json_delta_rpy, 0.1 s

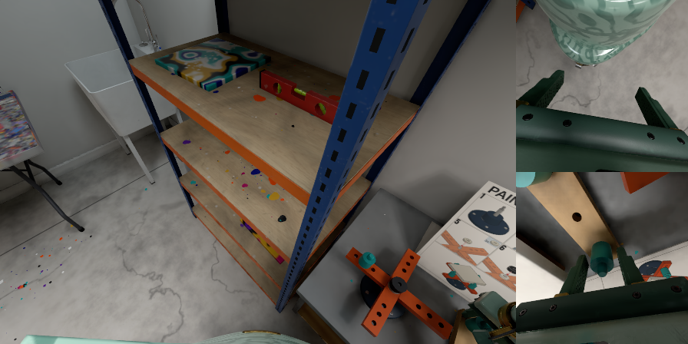R 204 -531 849, 9 -18 -98, 85 53 -2, 45. L 43 249 544, -9 -24 -97, -95 33 1, 110. Base. Camera 110 3 1491, 66 3 -75, 5 -100 0

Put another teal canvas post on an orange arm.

{"right": {"position": {"x": -0.2, "y": 0.4, "z": -0.9}}}
